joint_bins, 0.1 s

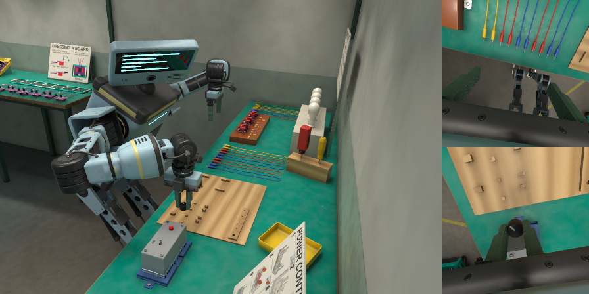R joints 132 71 -92 111 97 -98 -50, 456 -381 107, 0 0 -100, 100 1 0, 24. L joints 142 51 -80 126 118 -103 79, 364 208 211, 1 0 -100, 0 -100 0, 110. Torso joints 368. Base. Camera 806 -1174 732, -25 87 -43, 95 30 4

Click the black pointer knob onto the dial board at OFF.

128 134 131 120 127 124 88 36 128 128 128 128 128 128 128 255 128 128 128 128
